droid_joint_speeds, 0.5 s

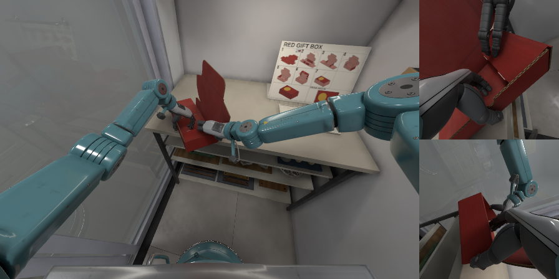R joints 102 24 -125 101 -5 -29 78, 569 -3 857, 54 10 -84, 34 88 32, 81, tips 18 0 125, 22 97 125, 4 96 125. L joints 68 8 -34 48 51 -79 -49, 638 127 824, -3 19 -98, -39 90 18, 52, tips 16 -14 124, 21 -82 125, 5 -79 125. Torso joints 254. Base. Head 0 50. Camera 164 -1 1304, 64 0 -77, 0 -100 0

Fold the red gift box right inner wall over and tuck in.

[0.10, -0.06, -0.07, -0.03, 0.24, 0.06, 0.00, 0.16, -0.007, -0.007, -0.002, -0.001, -0.002, 0.002, 0.000, 0.000, 0.000, 0.00, 0.00, 0.00, 0.00, 0.00, 0.00, 0.00, 0.48, 0.000, 0.000, 0.000, 0.000, 0.000, 0.000, 0.000, 0.000, 0.000, 0.000, 0.000, 0.000, 0.000, 0.00, 0.00]
